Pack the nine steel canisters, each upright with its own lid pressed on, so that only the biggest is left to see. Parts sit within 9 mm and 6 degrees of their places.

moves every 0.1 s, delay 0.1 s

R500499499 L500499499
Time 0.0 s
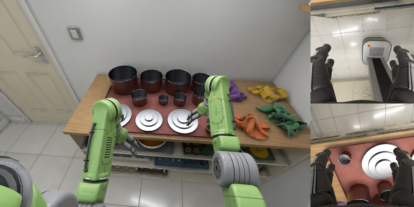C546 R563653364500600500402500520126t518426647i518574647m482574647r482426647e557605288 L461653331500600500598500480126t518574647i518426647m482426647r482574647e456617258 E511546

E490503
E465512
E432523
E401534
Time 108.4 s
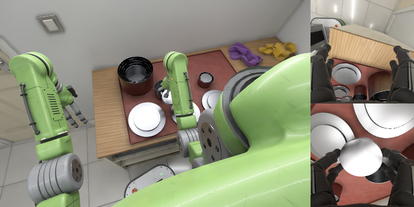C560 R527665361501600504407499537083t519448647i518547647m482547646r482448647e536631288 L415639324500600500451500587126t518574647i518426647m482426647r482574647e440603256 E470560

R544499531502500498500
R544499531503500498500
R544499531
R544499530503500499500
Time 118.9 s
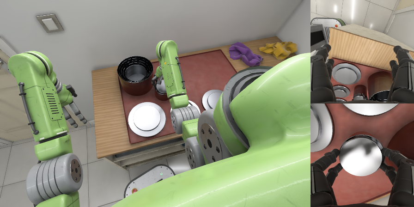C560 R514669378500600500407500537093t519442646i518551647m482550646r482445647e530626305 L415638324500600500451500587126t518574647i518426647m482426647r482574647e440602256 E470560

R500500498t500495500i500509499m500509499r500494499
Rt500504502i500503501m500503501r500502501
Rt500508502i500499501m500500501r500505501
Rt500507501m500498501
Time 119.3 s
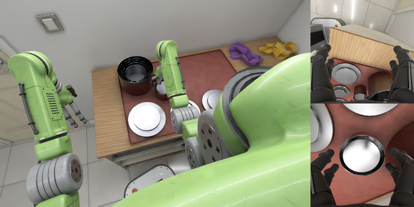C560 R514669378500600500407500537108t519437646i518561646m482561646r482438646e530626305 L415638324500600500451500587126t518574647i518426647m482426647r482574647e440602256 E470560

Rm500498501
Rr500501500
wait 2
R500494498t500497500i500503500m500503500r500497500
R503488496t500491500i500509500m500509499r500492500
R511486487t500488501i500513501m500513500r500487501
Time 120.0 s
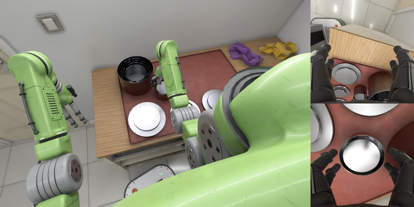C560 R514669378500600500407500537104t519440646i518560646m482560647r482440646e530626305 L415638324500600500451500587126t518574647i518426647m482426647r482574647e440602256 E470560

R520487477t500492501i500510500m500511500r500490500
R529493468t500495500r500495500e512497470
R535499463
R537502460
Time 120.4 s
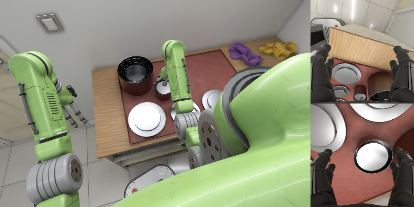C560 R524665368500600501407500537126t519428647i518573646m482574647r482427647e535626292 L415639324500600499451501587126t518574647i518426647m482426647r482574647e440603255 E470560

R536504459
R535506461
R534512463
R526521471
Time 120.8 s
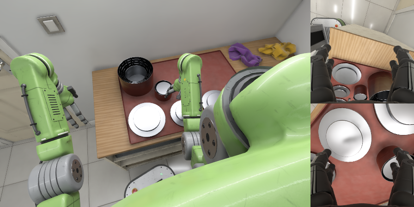C560 R537667354500600501407499537126t519427647i518573646m482574647r482427646e538628280 L415640324500600499451501587126t518574647i518426647m482426647r482574647e439604256 E470560

R517529481
R509526490
R503517496
R501507499
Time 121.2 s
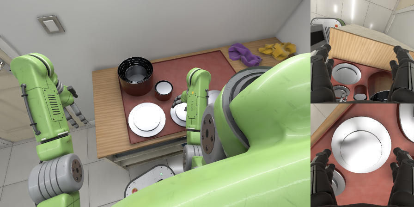C560 R545677345500600500407500537126t519427647i518573646m482574647r482427646e538633271 L415639324500600500451500587126t518574647i518426647m482426647r482574647e439604256 E470560

R500502499
hold
hold
hold
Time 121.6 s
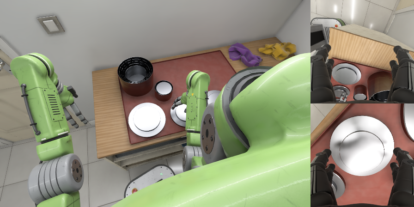C560 R545680345500600500407500537126t519427647i518573646m482574647r482427646e538633270 L415640324500600500451500587126t518574647i518426647m482426647r482574647e439604256 E470560

hold
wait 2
R501500499
hold
hold
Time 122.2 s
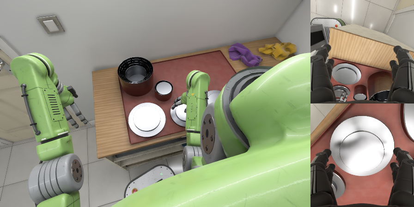C560 R546680345500600500407500537126t519427647i518573646m482574647r482427646e538634270 L415640324500600500451500587126t518574647i518426647m482426647r482574647e439604256 E470560

hold
R500502499t500505500i500495500m500495500r500505500
R500505499
R499510499t500504500i500495500m500496500r500505500
R499513499500500501500t500503500i500495500m500496500r500505500
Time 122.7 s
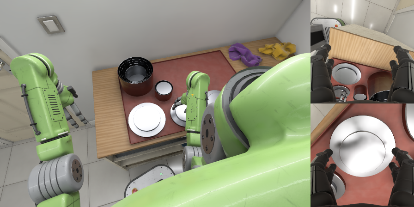C560 R546681345500600500407500537122t519431647i518569647m482569647r482431647e538634270 L415640324500600500451500587126t518574647i518426647m482426647r482574647e439604256 E470560

R500511498t500503500i500495500m500496500r500505500
R501507499500500500500i500495500m500496500r500504500
R500503499t500503500i500495500m500496500r500504500
Ri500495500m500496500r500504500
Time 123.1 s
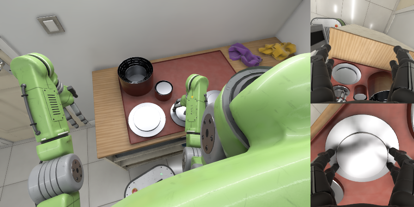C560 R545686345500600500407500537112t519435647i518563647m482565647r482437647e538635269 L415639324500600500451500587126t518574647i518426647m482426647r482574647e439604256 E470560

Rt500503500i500501500m500496500r500504500
Rt500503500i500501500m500497500r500499500
Rt500504499m500501499
hold
Rt500503501i500493501m500494501r500508501
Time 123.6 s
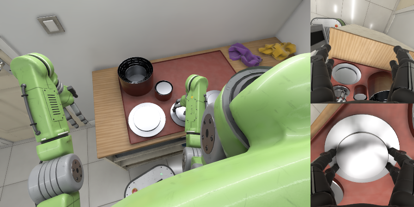C560 R545686345500600500407500537107t519439646i518563646m482562646r482437647e538635269 L415640324500600500451500587126t518574647i518426647m482426647r482574647e439604256 E470560

Rt500507502i500485502m500484502r500516502
Rt500511502i500479502m500478502r500521502
Rm500481502
R500498499t499512501
R500493499i500482501
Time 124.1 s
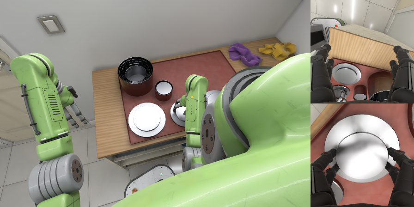C560 R545686345500600500407500537104t519440647i518560647m482559647r482440647e538635269 L415640324500600500451500587126t518574647i518426647m482426647r482574647e439604256 E470560

R500486500
R498474503
R493464507
R484462516501501500500
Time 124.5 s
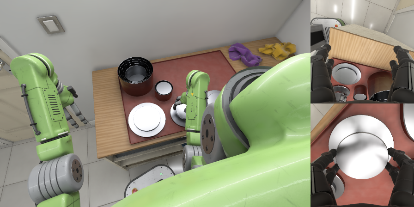C560 R545678346500600500407500537103t519440647i518560647m482559647r482440647e538634271 L415639324500600500451500587126t518574647i518426647m482426647r482574647e439604256 E470560

R476466526502502499500
R470478535503503498500e496489533
R466489539504503498500e493493534
R465495540505503499500e490496534
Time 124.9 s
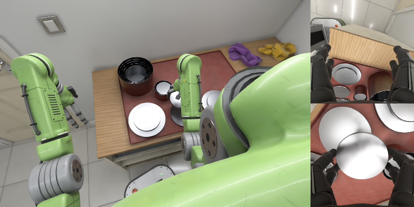C560 R532666361503600504409501541103t519440647i518560647m482559647r482440647e537628285 L415640324500600500451500587126t518574647i518426647m482426647r482574647e439604256 E470560

R465497539505503499500
R467498536504503499500
R471498532504502499500
R479499523
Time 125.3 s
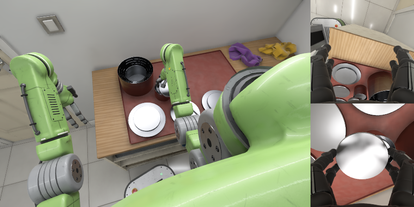C560 R518665376505600508410501544103t519440647i518560647m482559647r482440647e531626299 L415639324500600500451500587126t518574647i518426647m482426647r482574647e440603256 E470560

R488499513502501500500
R495499505
hold
R500499499
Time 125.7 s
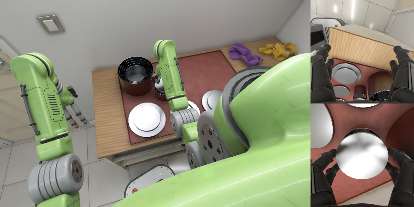C560 R515665380505599510411500545103t519440647i518560647m482559647r482440647e530625302 L415639324500600500451500587126t518574647i518426647m482426647r482574647e440603255 E470560

R500499499501500500500
hold
hold
R499503494499500501500
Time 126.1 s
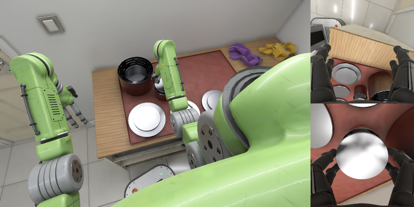C560 R515665381505599511411500545103t519440647i518560647m482559647r482440647e530626302 L415639324500600500451500587126t518574647i518426647m482426647r482574647e440603256 E470560

R497506489499500502500
R498508491
R499507496
R500507498
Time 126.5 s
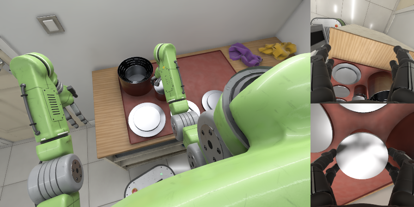C560 R514668378504599510411499545103t519440647i518560647m482559647r482440647e530627300 L415639324500600500451500587126t518574647i518426647m482426647r482574647e440603256 E470560

R500506500
R501504501
R501501502
R502500502
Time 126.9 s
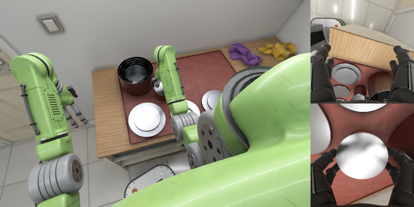C560 R514670378504599509411499545103t519440647i518560647m482559647r482440647e530628300 L415639324500600500451500587126t518574647i518426647m482426647r482574647e440603256 E470560

R502501501499500500500
R502502501498500501500
R501502501496500502500
R501502501495500503500
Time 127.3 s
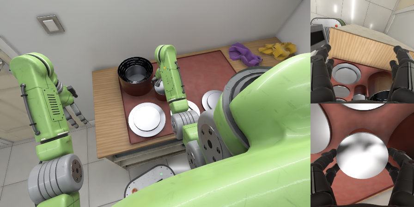C560 R515671379502600506411499545103t519441647i518560647m482559647r482440647e531627302 L415639324500600500451500587126t518574647i518426647m482426647r482574647e440603256 E470560

R501502502495500503500
R502502501495500502500
R501501501496499502500
R500501500
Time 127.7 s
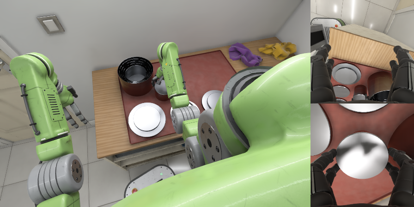C560 R515673380499600499411499545104t519441647i518560647m482559647r482440647e531626306 L415639324500600500451500587126t518574647i518426647m482426647r482574647e440603256 E470560

R500501499500500500500
hold
hold
hold
Rt500519501i500470501m499470500r499530500
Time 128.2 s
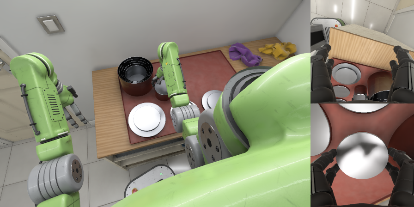C560 R515673380498600498411499545103t519441647i518560647m482559647r482440647e531626307 L415639324500600500451500587126t518574647i518426647m482426647r482574647e440603256 E470560

Rt500527500i500459498m500458497r499541497
R501503498t500528500i499458498r499542497
R501506497m499458497
R501509497
R501513496
R501516496
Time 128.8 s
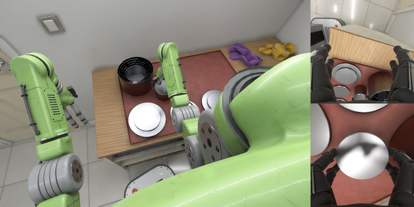C560 R515674381498600499411499545102t520442647i518560647m482559647r482441647e531626307 L415639324500600500451500587126t518574647i518426647m482426647r482574647e440604256 E470560

R501518495
R501518495
hold
hold
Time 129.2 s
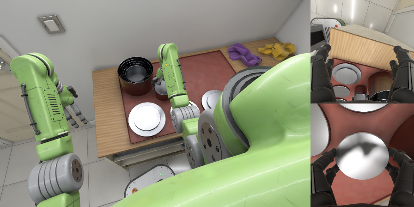C560 R515674381498600500411499545102t520442647i518559647m482558647r482441646e531627308 L415639324500600500451500587126t518574647i518426647m482426647r482574647e439604257 E470560

R501510497
R501503498
R501499499
R501495499
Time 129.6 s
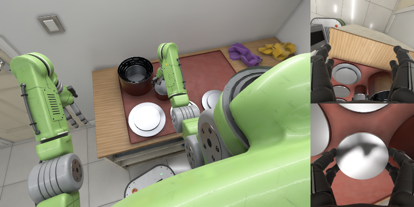C560 R515674380498600499411499545102t520441647i518559647m482558647r482441647e531626307 L415639324500600499451501587126t518574647i518426647m482426647r482574647e439603256 E470560

R501490499
R500482498
R500469498
R500458498
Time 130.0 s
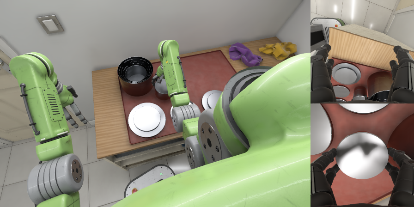C560 R515667379498600498411499545102t520441647i518559647m482558647r482441647e531623306 L415639323500600499451500587126t518574647i518426647m482426647r482574647e440603255 E470560

R499448499
R498443500
R495442502
R490445504
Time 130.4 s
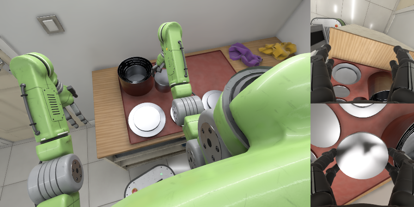C560 R515648380498600499411499545102t520441647i518559647m482558647r482441647e530614309 L415639323500600499451501587126t518574647i518426647m482426647r482574647e440603255 E470560

R478452509
R466463514
R457480519
R452494522501500499500
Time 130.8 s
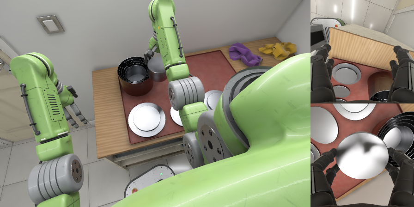C560 R504631385499600498411500545102t520441647i518559647m482558647r482441647e526596315 L415639324500600500451500587126t518574647i518426647m482426647r482574647e439603256 E470560

R450503523
R451506522502500500500
R455507519
R461506516
